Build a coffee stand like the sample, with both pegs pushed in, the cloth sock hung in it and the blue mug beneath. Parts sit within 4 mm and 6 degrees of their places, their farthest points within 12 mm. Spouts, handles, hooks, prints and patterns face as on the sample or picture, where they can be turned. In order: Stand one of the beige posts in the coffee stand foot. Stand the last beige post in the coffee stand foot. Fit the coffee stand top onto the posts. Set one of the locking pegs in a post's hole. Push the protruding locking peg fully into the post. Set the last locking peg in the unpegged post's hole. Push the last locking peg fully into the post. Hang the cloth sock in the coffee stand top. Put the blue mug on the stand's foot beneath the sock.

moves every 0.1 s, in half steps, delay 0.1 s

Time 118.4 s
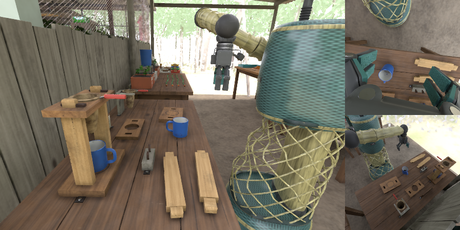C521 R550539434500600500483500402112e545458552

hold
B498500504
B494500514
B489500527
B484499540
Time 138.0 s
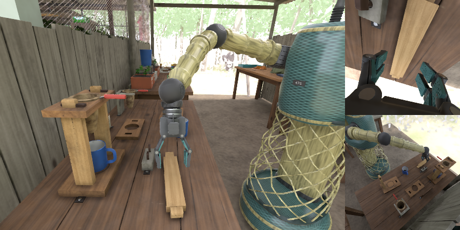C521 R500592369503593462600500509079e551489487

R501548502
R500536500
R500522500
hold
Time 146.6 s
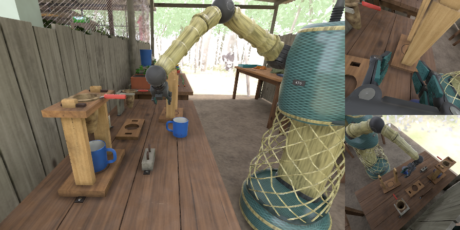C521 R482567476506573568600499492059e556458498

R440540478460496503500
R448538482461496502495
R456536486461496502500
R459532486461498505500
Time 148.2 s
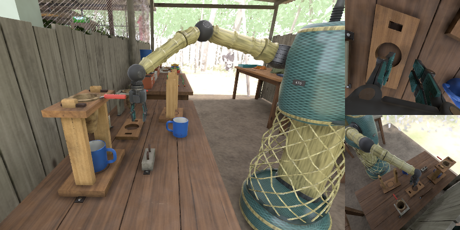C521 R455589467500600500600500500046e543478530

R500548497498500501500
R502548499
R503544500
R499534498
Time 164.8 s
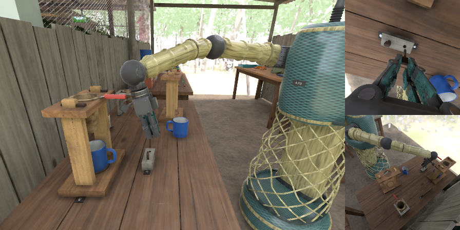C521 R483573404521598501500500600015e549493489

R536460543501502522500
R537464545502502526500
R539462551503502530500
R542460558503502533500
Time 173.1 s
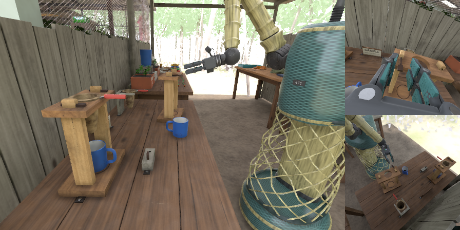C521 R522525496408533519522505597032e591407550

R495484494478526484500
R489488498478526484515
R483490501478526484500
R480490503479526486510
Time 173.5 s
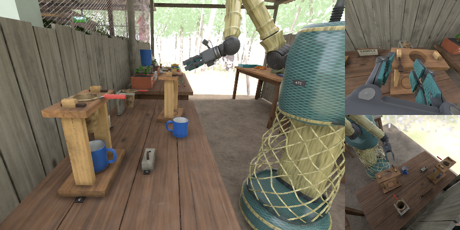C521 R519522496419550531544518588050e593406556

R480494500479524486500
R481496502478524484510
R481498505478526484500
R481498505478526484510
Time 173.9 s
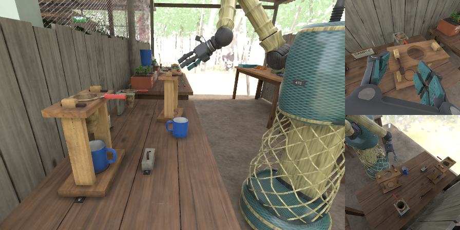C521 R515521496430562535560525576067e591409562

R481500502478526484500
R481500502479524486510
R482500503479524486500
R482500503478526484510
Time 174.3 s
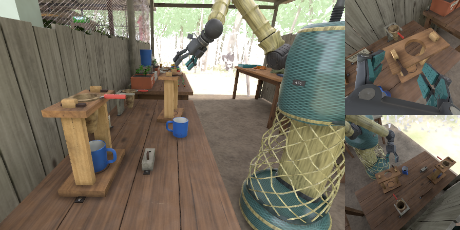C521 R511521497447577536578528556090e587414567

R482502503478526484500
R484502502479526486510
R484502502479526486500
R484500502478524484504
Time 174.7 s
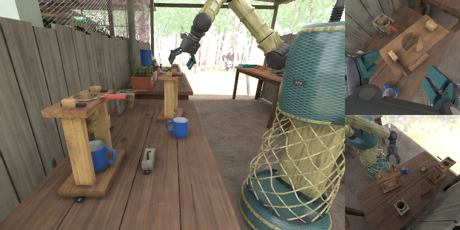C521 R507522497464588531591525534109e583419573

R485502504478524484500
R487504502479526486500
R487504500479526486500
R489504498476524485500
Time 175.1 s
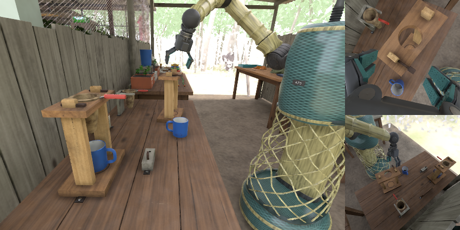C521 R504522498480596521598518512110e579425578

R491506502476524485500
R492508503478526484500
R493510500479526486500
R496516498479524486500
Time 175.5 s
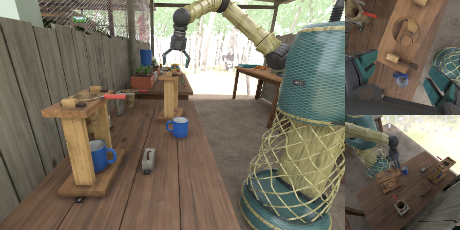C521 R502524498492599509599508493110e576431584

R499526498483520488500
R497530502487514492500
R498522501492506496500
hold
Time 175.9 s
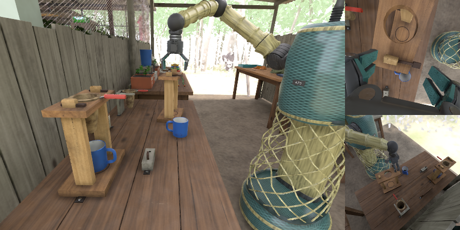C521 R502530498500600499598500482110e574437588

R503498498500500500500
hold
hold
hold
R501500502
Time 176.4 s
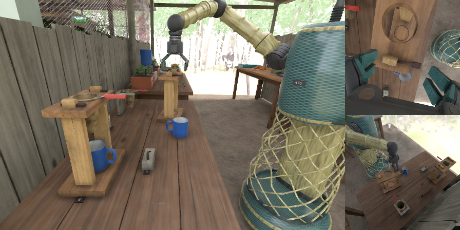C521 R502530498500600499598500482110e574437588

R501500502
hold
hold
R501516502500494500500
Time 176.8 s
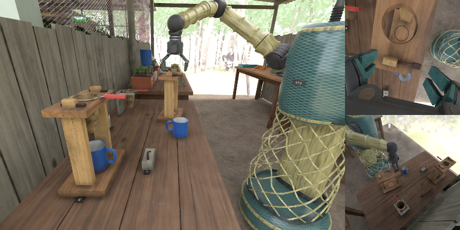C521 R502530499500600499598500482110e574437589

R501530502500488500500
R500528503
R500516500
R502506499
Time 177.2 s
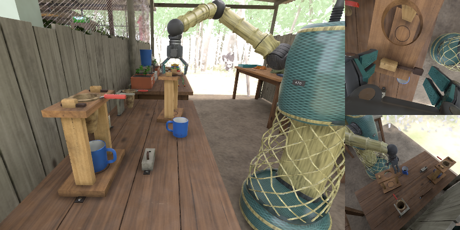C521 R502535499500600499599500487110e572439589

hold
R502500499500500500488
hold
hold
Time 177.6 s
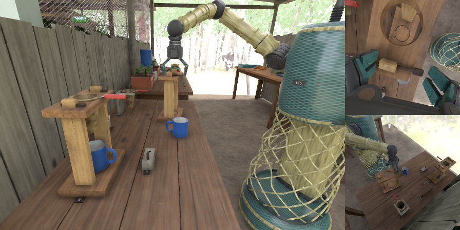C521 R502536499500600499599500487098e572439589

hold
R499498498500500500496
R499496498502502499500
R496496498502506499494
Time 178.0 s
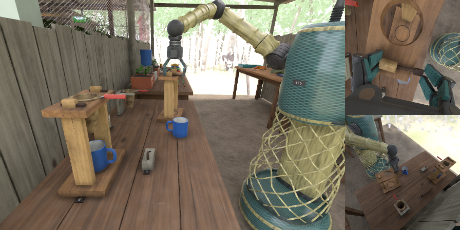C521 R502535499501600499599499486095e572439588

R494494499500508500500
R496496498500506500493
R494496499500504500500
R494496499501502502490
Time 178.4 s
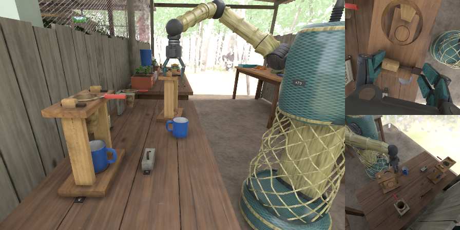C521 R500535499501600499598499482086e572439587

R493494500
R494496499500500500489
R494496499
R494498499500500500489
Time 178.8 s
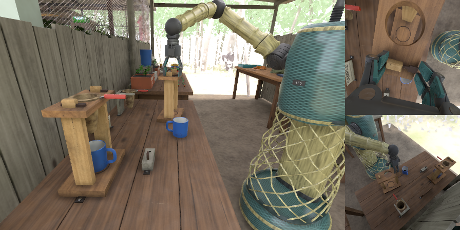C521 R499534499500600500598500482069e572439587

R493496500
R494498499500500500483
hold
R500502500
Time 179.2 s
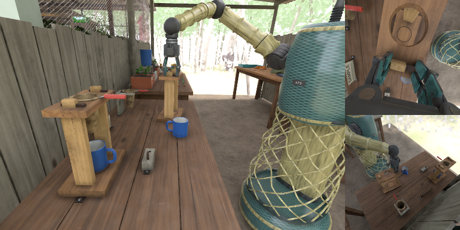C521 R497533499500600500598500482055e571439586

hold
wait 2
R500502500498500501524
hold
R502500499500500500500
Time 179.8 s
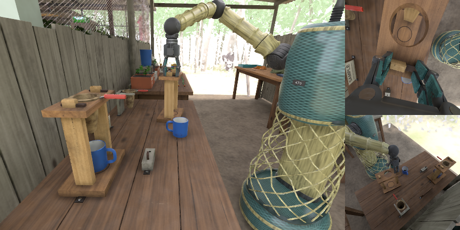C521 R497534499500600499598500482080e571439587

R502496499
hold
R502498499
hold
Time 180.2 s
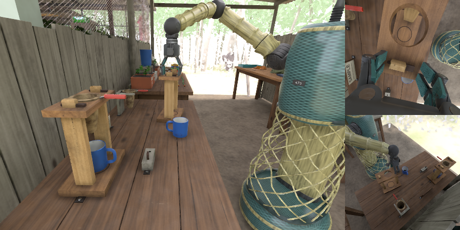C521 R497533499500600499598500482079e571439587

hold
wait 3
R499470496502498499500
R496442491503494498500e504490492
R489444473507484492500
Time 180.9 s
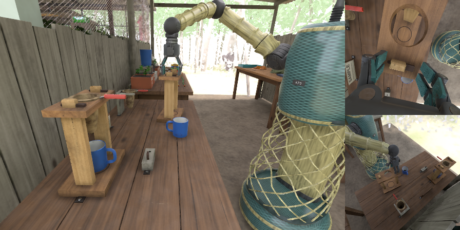C521 R497529499500600500599500483080e572437586

R481468459510474487500
R479492456513470485500
R487504460515468483500
R493506465513468485500
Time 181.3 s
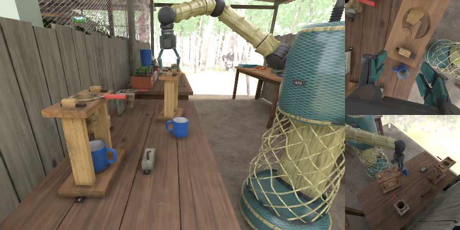C521 R493523491509599509600491502080e565438571

R495506466513468485500
R496508468513468485500
R496510468513468485500
R495510471513470485500
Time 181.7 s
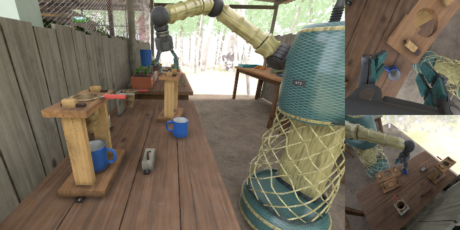C521 R492525484517596522594478524079e560441556

R495510471513470485497
R496510468513468485500
R496510468513468485495
R497510470512468486500
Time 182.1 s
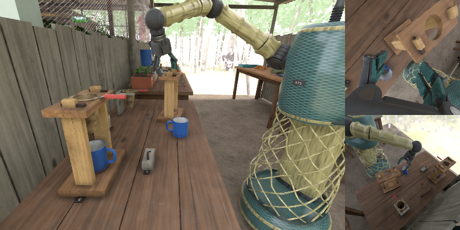C521 R491527477521591536583463543075e556445541

R497510470512468486497
R497510470513468485500
R495510471513468485500
R495512471513470485500e503508428
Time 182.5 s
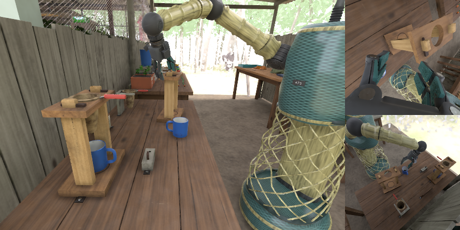C521 R490530470521583552563448558071e554450528

R497512472513470485495e509502420
R499510468513468485500e515498418
R497510470513468485500e516500422
R495510471513468485500e521500421
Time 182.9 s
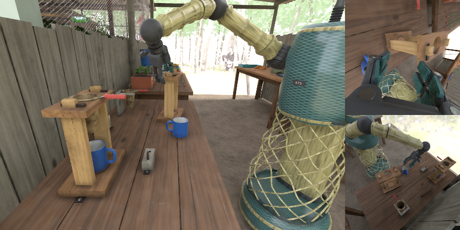C521 R489532464517576563544437564066e557450510

R495512471512468486495e518506428
R497510470512468486500e517508437
R497510470513468485500e520506434
R495512471515468486497e517510439
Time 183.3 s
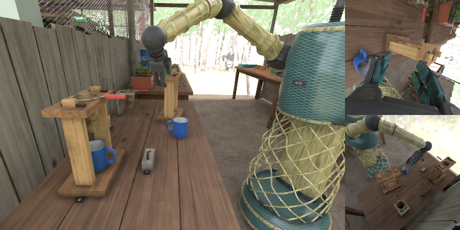C521 R488534457508567574517426565061e561452495

R495514471515468486495e512516453
R495514471513468485500
R495512471511468484497
R497512470512468486500
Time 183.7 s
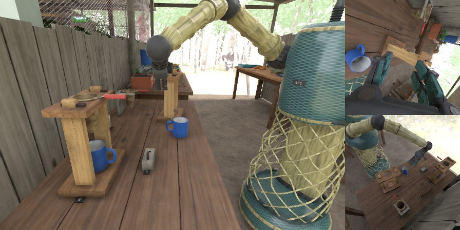C521 R487538451497559581492419558053e563456486

R497512470513468485500
R497514470513468485500
R495512474512470486500
R498508484507480492500
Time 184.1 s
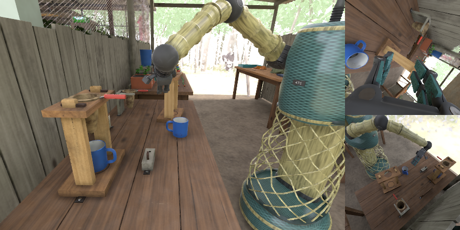C521 R486540445485552584473416547053e565459479

R501502494503494498497
R500498500500500500500
hold
hold
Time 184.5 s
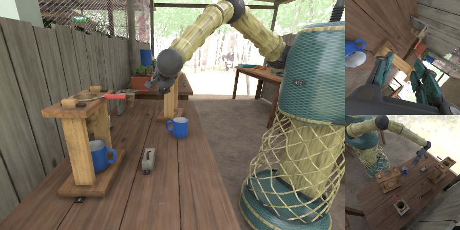C521 R486541444481551584468416544050e565459479

hold
R499506488505486494500
R496512475510472487496
R497516470513468485500
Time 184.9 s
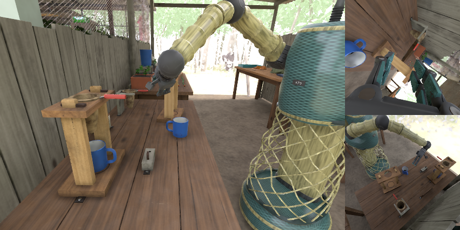C521 R485542441475549584460416537047e566459477

R497516470513468485496
R497516470513468485500
R495514471513468485500
R497514470512468483500
